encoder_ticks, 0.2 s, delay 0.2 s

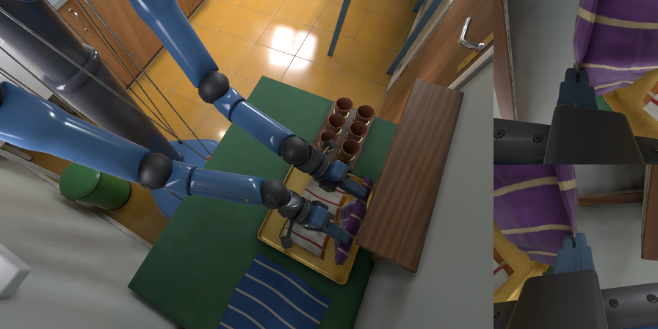R joints -17 33 61 -31 -31 -56, 810 -53 140, 93 1 -38, 38 0 93, 2. L joints -15 31 64 -28 -31 -60, 808 82 142, 93 1 -38, -38 0 -93, 2. Torso joints 641. Base. Camera 656 -197 796, -25 30 -92, 87 48 -8
1853,2422,2741,1691,1700,1411,2,1882,2401,2780,1727,1692,1370,2,641,0,0,2048

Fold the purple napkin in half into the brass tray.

1849,2388,2792,1720,1664,1383,3,1876,2371,2821,1748,1661,1353,3,641,0,0,2048
